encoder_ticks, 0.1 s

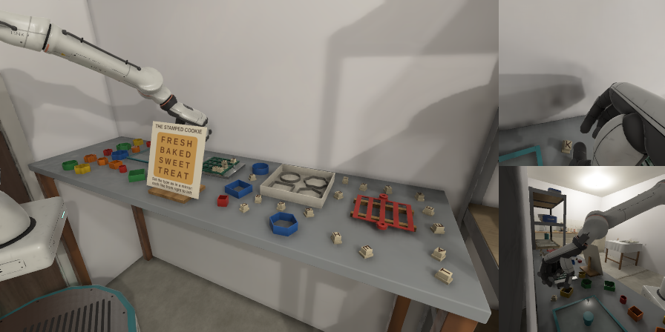R joints -16 11 107 -26 30 32, 669 177 867, 2 14 -99, 99 -12 0, 8, tips 24 46 155, 25 87 157, 9 62 105, -15 57 94, -30 56 84. Torso joints 355. Base. Camera 434 -803 1189, 41 82 -39, 89 -45 -2
1863,2179,3264,1752,2386,2416,8,24,46,155,25,87,157,9,62,105,-15,57,94,-30,56,84,355,0,0,2048

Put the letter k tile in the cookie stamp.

1853,2193,3267,1724,2373,2462,7,25,45,155,25,87,157,9,62,105,-14,57,94,-29,55,84,355,0,0,2048
